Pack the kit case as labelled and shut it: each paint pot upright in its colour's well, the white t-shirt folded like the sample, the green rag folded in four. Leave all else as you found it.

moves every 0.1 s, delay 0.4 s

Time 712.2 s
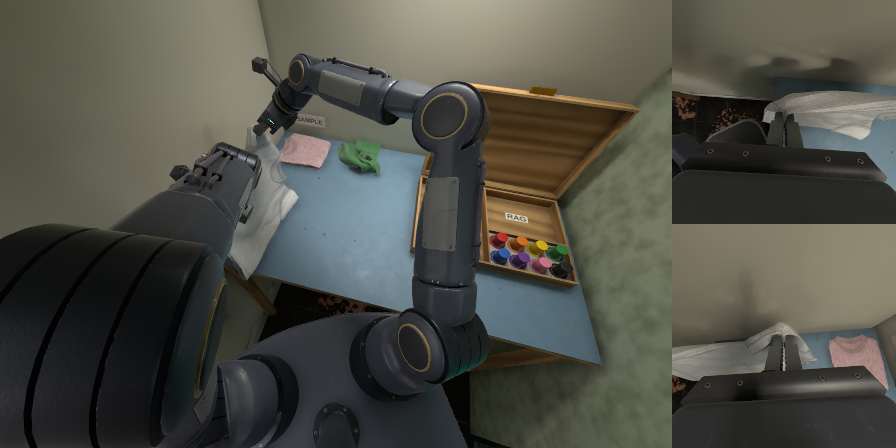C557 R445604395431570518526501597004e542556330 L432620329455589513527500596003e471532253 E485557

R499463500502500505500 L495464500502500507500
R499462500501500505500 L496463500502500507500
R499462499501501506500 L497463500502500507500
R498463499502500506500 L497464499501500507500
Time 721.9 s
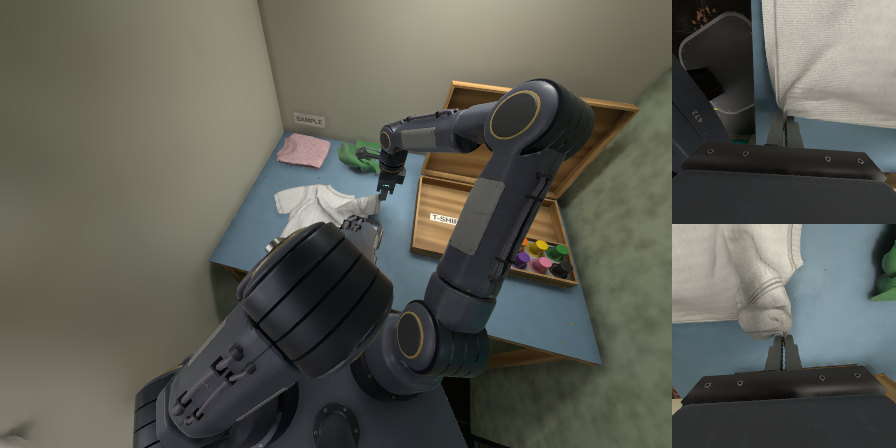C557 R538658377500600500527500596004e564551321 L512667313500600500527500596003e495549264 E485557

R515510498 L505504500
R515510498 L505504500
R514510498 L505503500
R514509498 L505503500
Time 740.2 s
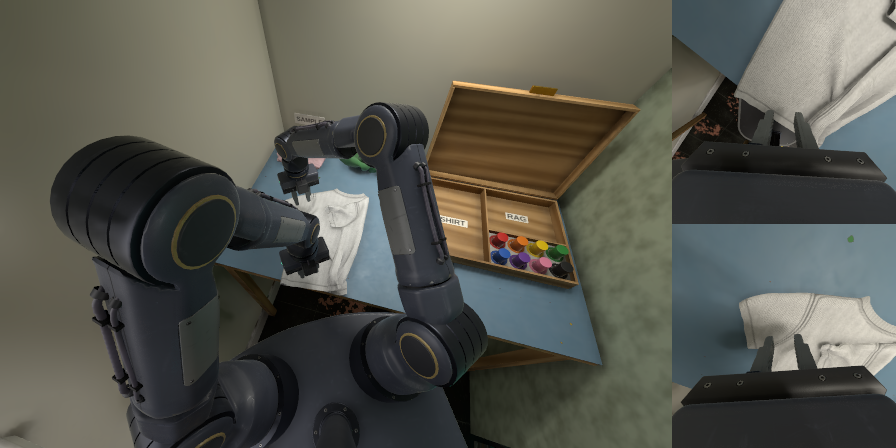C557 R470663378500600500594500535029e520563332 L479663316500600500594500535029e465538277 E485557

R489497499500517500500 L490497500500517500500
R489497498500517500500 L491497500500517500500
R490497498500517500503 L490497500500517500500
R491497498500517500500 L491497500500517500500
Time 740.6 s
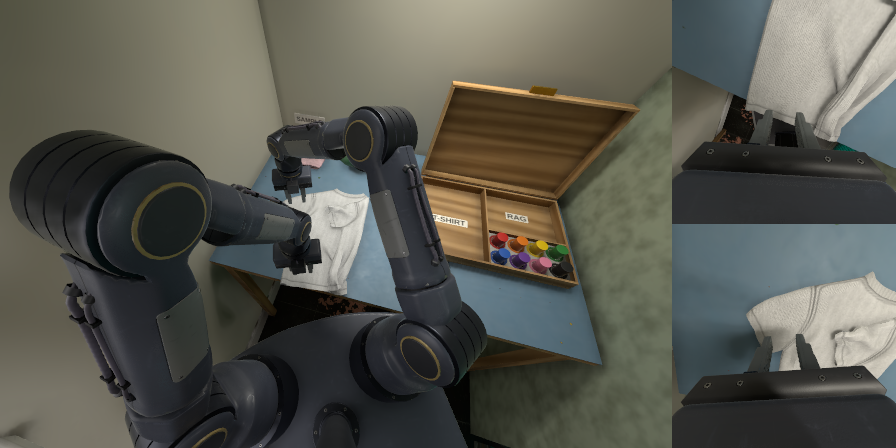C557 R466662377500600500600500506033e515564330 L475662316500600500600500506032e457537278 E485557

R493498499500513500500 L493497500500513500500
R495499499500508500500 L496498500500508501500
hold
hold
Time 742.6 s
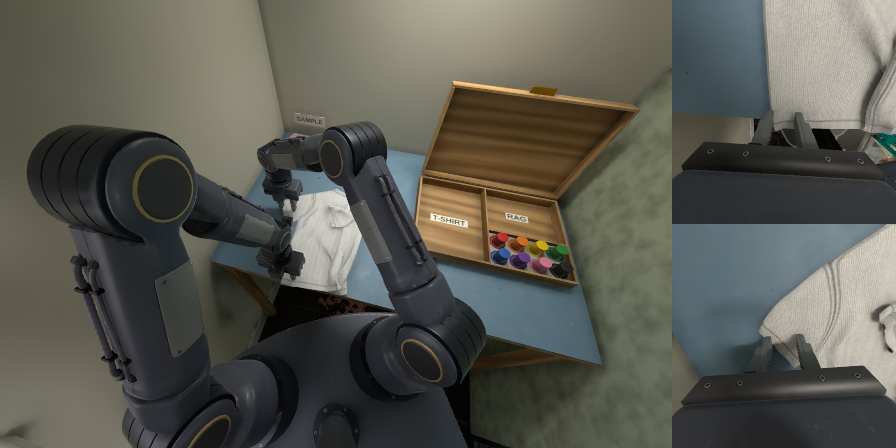C557 R458672377500600500596500474033e506571331 L464672317500600500597500474029e451542288 E485557

hold
R501500499 L500500499
R501501499 L500501499
R500502500 L500502499
R500503500 L500502499
R500503499 L500502499
R501503499 L500502499
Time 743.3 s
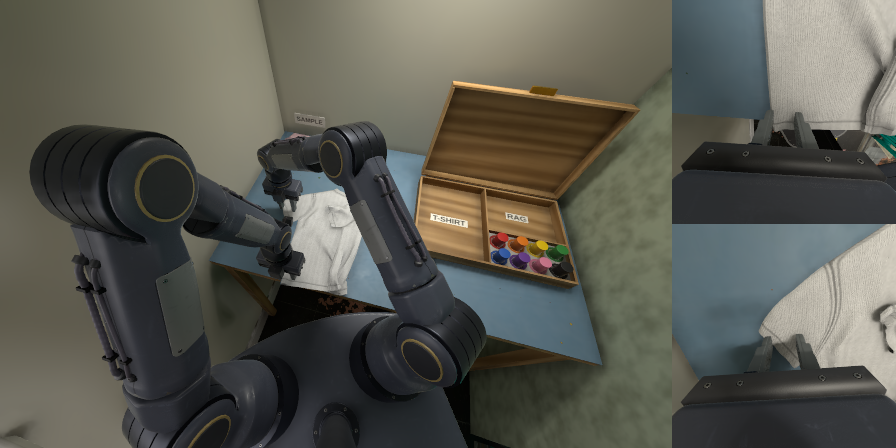C557 R458672377500600500597500474033e505571331 L464672317500600500597500474029e451542288 E485557

R501503499 L501502499
R500503499 L501502499500500499497
R500503499
L500502500
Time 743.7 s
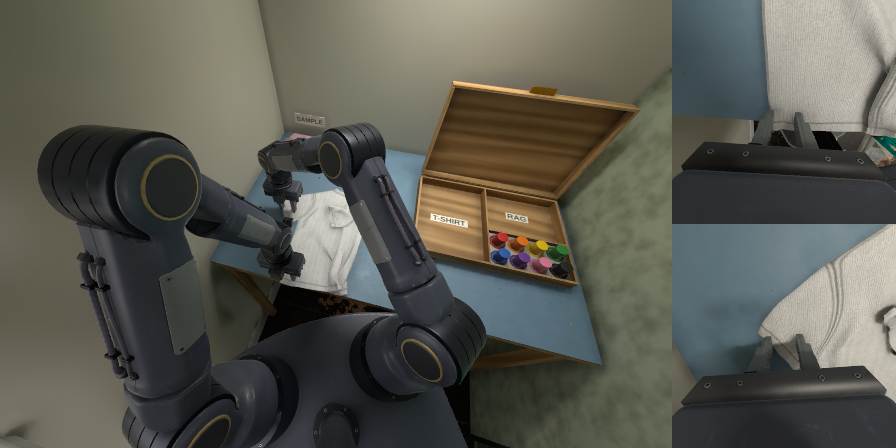C557 R458674377500600500597500474033e505572331 L464673317500600500597500474029e451542289 E485557

R501503499500500500493 L501502500500500500492
R502503499 L501503499
R503502498500500500492 L502503498500500501497
R504503498 L503502498
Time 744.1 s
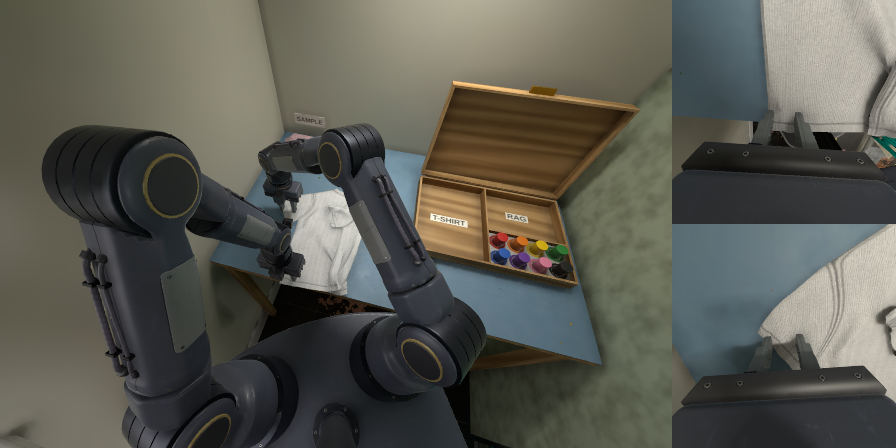C557 R458674378500600500596500474033e505572332 L464674317500600500597500474029e451543290 E485557

R505503498499500499492 L503502498500500500494
R505502497
R504502498500500500492 L502502498500500500496
R505503498 L503501498
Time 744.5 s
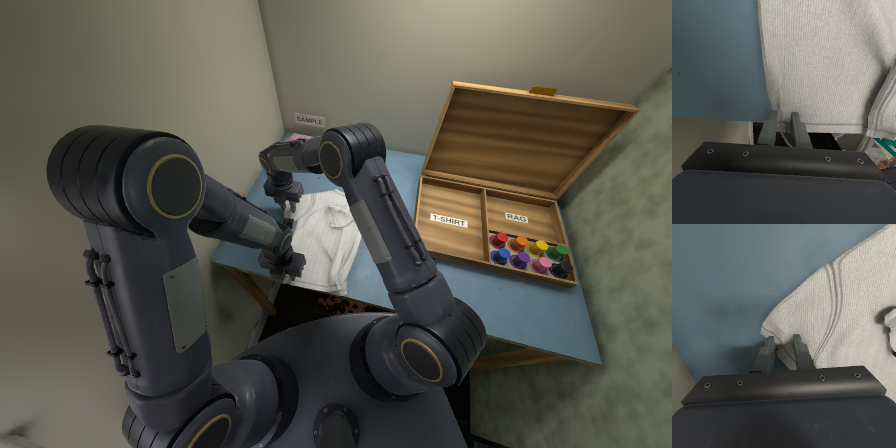C557 R458674378499600501597501474025e506572332 L465674317500600500597500474019e452543290 E485557

R505503498500500499497 L503502498500500500497
R505502498 L503502498
R505502498499500499497 L503502498500501500497
R505503497 L503502498
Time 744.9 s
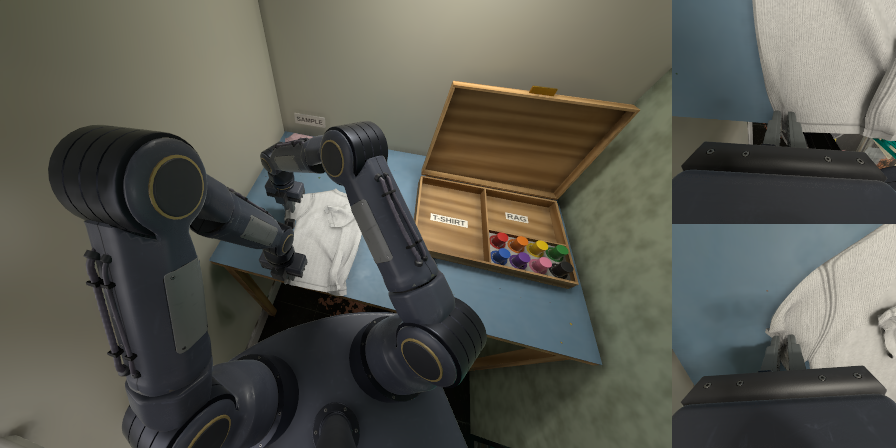C557 R459674377499600501597501474010e506571332 L465674317500600500597500474009e452543290 E485557

R504503497 L503502498
hold
hold
hold
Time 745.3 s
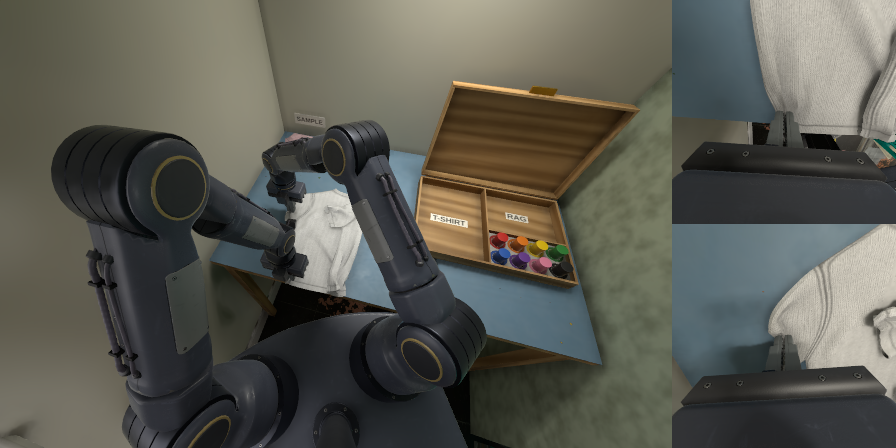C557 R461674377500600500597500474002e507571332 L466674316500600500596500473003e453543290 E485557

hold
R502502499500501500500
hold
L501501498
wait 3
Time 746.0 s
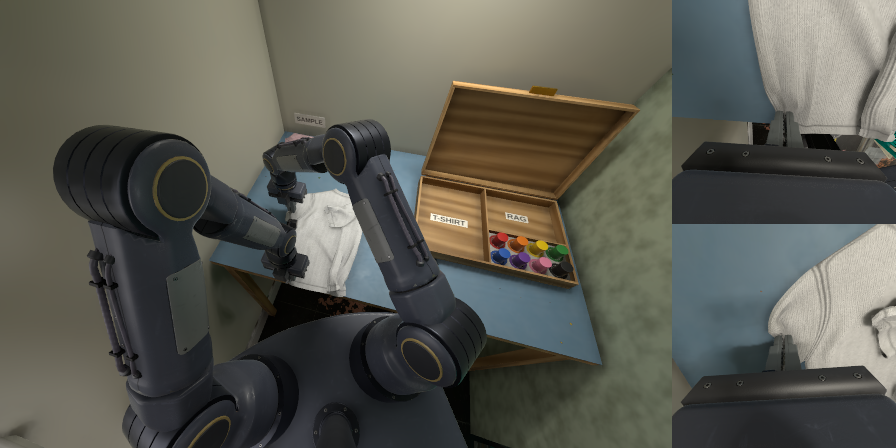C557 R461674377500600500596500474002e507570331 L467674316500600500596500473003e453543290 E485557

hold
R503498498 L501500499
R504493498 L501498499
R505488498 L501497499
R506484498 L502495499
R508483497 L502494498500500501500
R510482497500500501500 L502494499
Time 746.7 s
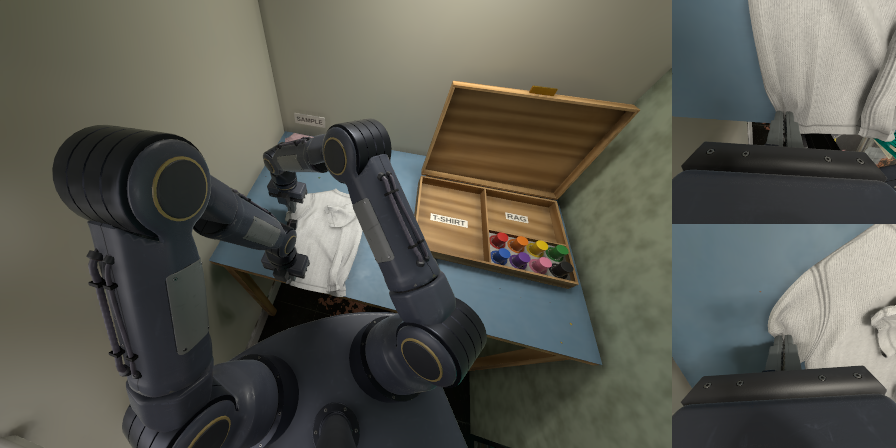C557 R462674376500600500596500473002e508569331 L467674316500600500596500473003e453543289 E485557

R513481496501500503500 L503493499501500503500
R516481496501500505500 L504493499502500505500
R519482495501500505500 L504493498502500506500
R521483494501500505500 L504494499502500506500
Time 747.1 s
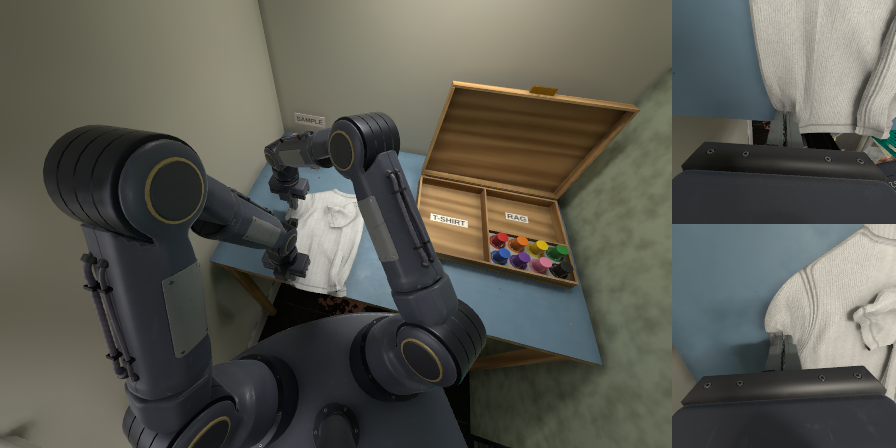C557 R464668376500600500596500473002e510565329 L467672316500600500596500473003e453542288 E485557

R522485494502500506500 L505494499502500506500
R524486493502500506500 L506494498502500506500
R526489493501500506500 L505495498502500506500
R528492493501500506500 L505496498502500507500
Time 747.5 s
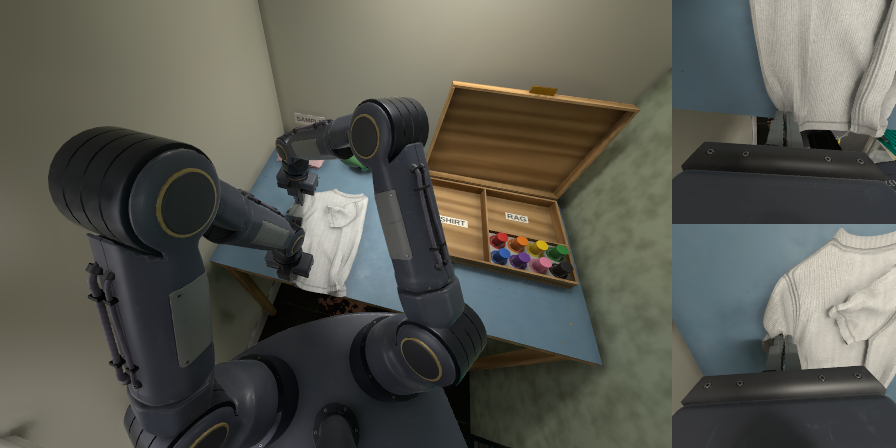C557 R470660374494600502596506473002e519557327 L469670316494600502596506474003e459540284 E485557

R528496493502500506500 L506497498501500507500
R528498492502500507500 L506497499502500506500
R526501492502500506500 L505499498502500506500
R526504493501500506500 L505500498502500506500
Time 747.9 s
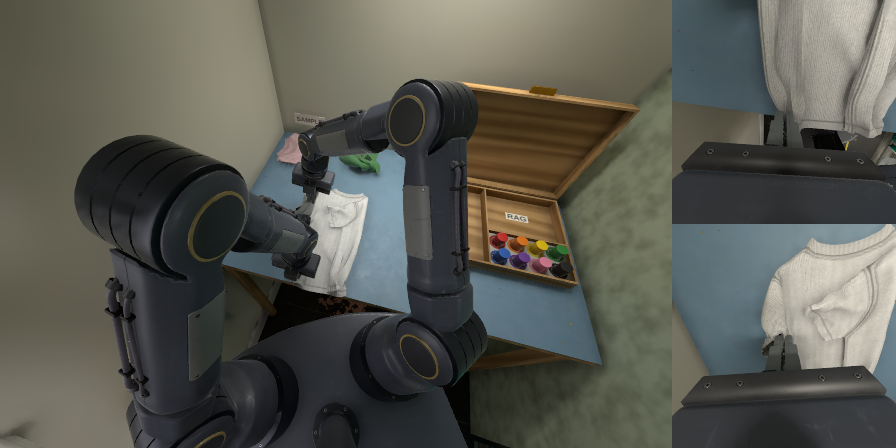C557 R481655372485599504595515474002e532549323 L471667315485599505595516474003e467540279 E485557

R523507494501500506500 L505501498501500506500
R521510494502500506500 L505501499502500506500
R518511495502500506500 L503502499502500506500
R516512495501500505500 L502503498501500505500
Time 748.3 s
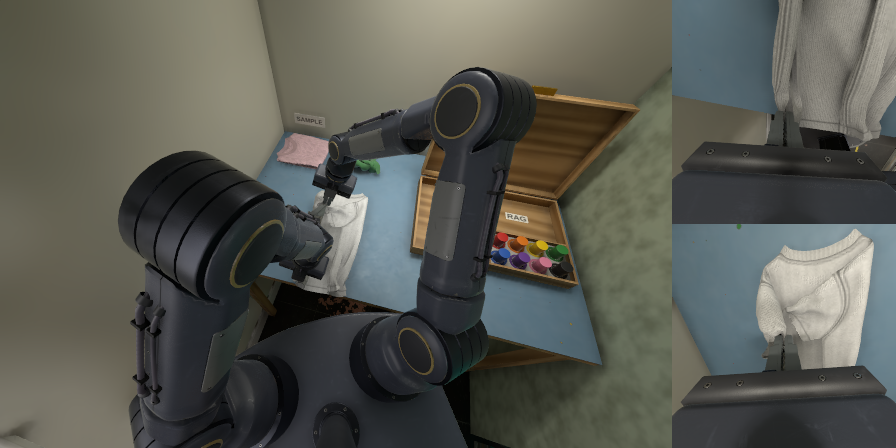C557 R493654369476597507593525474002e545546319 L473666315476597507593525475003e475541275 E485557

R514514496501500505500 L503504498501500505500
R510514496502500505500 L502504499502500505500
R508514497502500504500 L501503499502500504500
R506513497501500503500 L501503498501500503500
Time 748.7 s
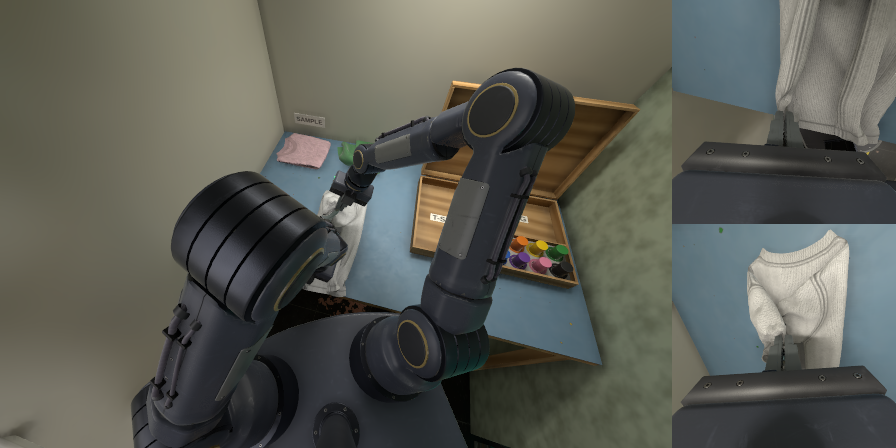C557 R503659367466594509590535475002e557547319 L475667315466594509590535475003e485544272 E485557

R504511498500500502500 L501503499500500502500
R502509498 L500503499
R500506499
R500502499
